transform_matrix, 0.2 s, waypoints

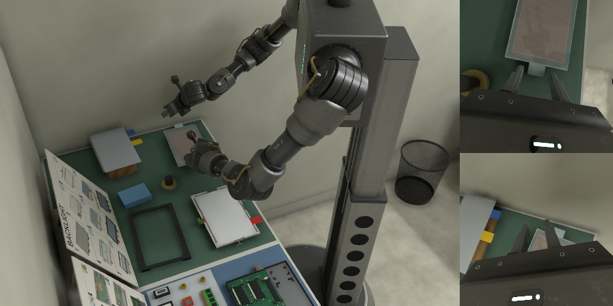R 586 -321 122, 58 -41 -71, -58 -82 0, 30. L 456 -118 35, 22 -56 -80, -93 -37 0, 51. Base. Camera 275 1217 1244, 4 -76 -65, -100 -4 -1
right matrix: 0.579 -0.576 0.577 0.586 -0.407 -0.818 -0.407 -0.321 0.707 0.001 -0.708 0.122; gripper: 0.030
left matrix: 0.300 -0.928 0.223 0.456 -0.742 -0.373 -0.556 -0.118 0.599 0.002 -0.801 0.035; gripper: 0.051
base: 0.000 0.000 0.000

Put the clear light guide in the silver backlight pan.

right matrix: 0.580 -0.574 0.578 0.586 -0.404 -0.819 -0.408 -0.321 0.707 0.003 -0.707 0.122
left matrix: 0.286 -0.932 0.221 0.458 -0.742 -0.361 -0.565 -0.121 0.606 -0.002 -0.795 0.025
